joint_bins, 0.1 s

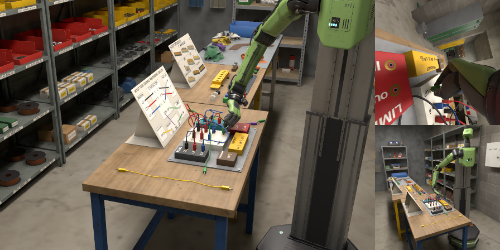R joints -49 38 65 44 -16, 127 -443 862, 53 -31 -79, 66 74 15, 0, tips 10 37 124, 16 58 127, 7 46 62, -10 43 56. Torso joints 925. Base. Camera 1794 370 1676, -78 -48 -40, -53 85 1

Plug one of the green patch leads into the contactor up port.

126 130 130 128 129 1 128 128 128 128 128 128 128 128 128 128 128 128 124 128 128 128
